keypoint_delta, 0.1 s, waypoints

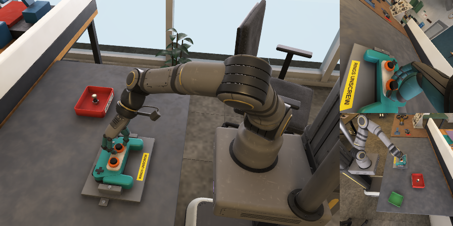R -148 620 486, 0 100 1, -78 1 -63, 26, tips 12 19 104, 20 57 105, 5 57 105. Base. Camera 1560, 1 70 72, 100 -1 0

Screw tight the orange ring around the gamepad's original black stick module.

R502500501494500461504500533t502521494i498491498m500492497 B501500500
